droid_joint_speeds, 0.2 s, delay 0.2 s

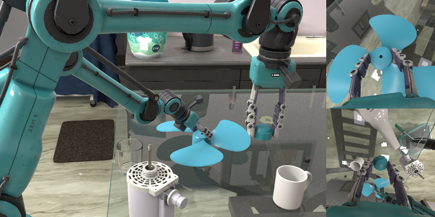R joints 18 26 95 0 90 -66, 589 -359 363, 0 0 -100, -74 67 0, 41. L joints -10 67 131 -10 46 -165, 873 56 75, 71 0 -71, 0 -100 0, 66. Torso joints 237. Camera -105 -754 769, 62 65 -43, 73 -69 1

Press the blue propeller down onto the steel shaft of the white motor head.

[0.00, 0.00, 0.00, 0.00, 0.00, 0.00, 0.73, -0.15, -0.59, -0.08, -0.14, 0.03, 0.20, 0.52, 0.000]
